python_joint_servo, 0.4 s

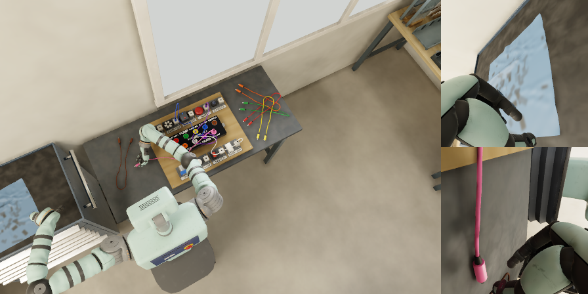R joints 61 16 -32 52 144 -132 -108, 489 -13 862, 1 71 -70, -100 2 1, 11, tips 13 23 105, 12 56 105, 6 37 62. L joints 62 122 -58 130 97 -90 98, 360 500 1061, -16 20 -97, -77 -64 0, 10, tips 13 -24 104, 13 -56 105, 5 -36 62. Torso joints 243. Base. Camera -149 -45 2694, 26 -22 -94, -48 -88 7
right.servo_j([1.059, 0.286, -0.553, 0.909, 2.519, -2.310, -1.886])
right.gripper.move(0.011)
right.move_thumb(0.013, 0.023, 0.105)
right.move_index(0.012, 0.056, 0.105)
right.move_middle(0.006, 0.037, 0.062)
left.servo_j([1.089, 2.138, -1.004, 2.262, 1.691, -1.572, 1.709])
left.gripper.move(0.010)
left.move_thumb(0.013, -0.024, 0.104)
left.move_index(0.013, -0.056, 0.105)
left.move_middle(0.005, -0.036, 0.062)
torso.move(0.243)
base.move(0.000, 0.000, 0.000)

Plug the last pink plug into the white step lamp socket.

right.servo_j([1.044, 0.248, -0.530, 0.821, 2.445, -2.295, -1.985])
right.move_index(0.013, 0.056, 0.105)
right.move_middle(0.006, 0.037, 0.063)
left.move_thumb(0.013, -0.023, 0.104)
left.move_middle(0.005, -0.036, 0.063)
